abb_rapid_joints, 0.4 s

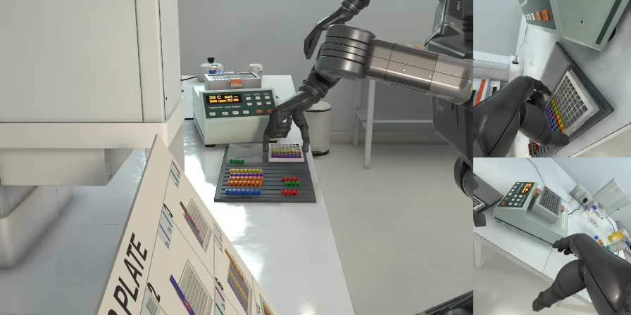R joints 41 131 -7 130 117 -56 31, 344 -343 1059, 0 0 -100, 100 0 0, 96, tips 15 -12 123, 21 106 124, 4 106 125, -13 107 122, -28 104 102. L joints 114 0 -105 98 66 -104 84, 480 -5 881, 2 52 -86, -100 2 -1, 55, tips 15 1 124, 15 -94 125, 6 -44 73, -10 -41 64, -22 -40 58. Torso joints 185. Base. Camera 538 1297 1280, 5 -95 -31, -100 -4 -1
T_ROB_R: MoveAbsJ [41.4,131.0,-7.4,130.4,117.5,-56.0,30.8], vmax, fine, tool0;
T_ROB_R: g_MoveTo 96.0;
T_ROB_R: Set_thumb [15.0,-12.0,123.1];
T_ROB_R: Set_index [21.1,105.6,124.2];
T_ROB_R: Set_middle [4.0,106.3,125.3];
T_ROB_R: Set_ring [-12.5,106.7,121.6];
T_ROB_R: Set_little [-28.1,104.4,102.2];
T_ROB_L: MoveAbsJ [114.1,0.0,-104.7,98.0,66.3,-103.8,83.6], vmax, fine, tool0;
T_ROB_L: g_MoveTo 55.0;
T_ROB_L: Set_thumb [14.7,1.1,124.2];
T_ROB_L: Set_index [14.7,-94.3,125.1];
T_ROB_L: Set_middle [6.1,-43.6,73.4];
T_ROB_L: Set_ring [-9.6,-40.9,64.1];
T_ROB_L: Set_little [-21.6,-39.5,58.4];
Set_torso [184.9];
Set_base [0.0,0.0,0.0];

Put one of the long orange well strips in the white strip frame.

T_ROB_R: MoveAbsJ [41.3,131.0,-7.2,130.4,117.5,-56.0,30.9], vmax, fine, tool0;
T_ROB_R: Set_thumb [14.9,-12.0,123.1];
T_ROB_L: MoveAbsJ [115.0,6.0,-102.7,101.6,65.6,-101.4,83.0], vmax, fine, tool0;
T_ROB_L: g_MoveTo 55.6;
T_ROB_L: Set_thumb [14.7,1.4,124.2];
T_ROB_L: Set_index [15.2,-94.1,125.1];
T_ROB_L: Set_middle [6.1,-43.6,73.6];
T_ROB_L: Set_ring [-9.6,-39.9,65.7];
T_ROB_L: Set_little [-21.5,-39.6,59.0];
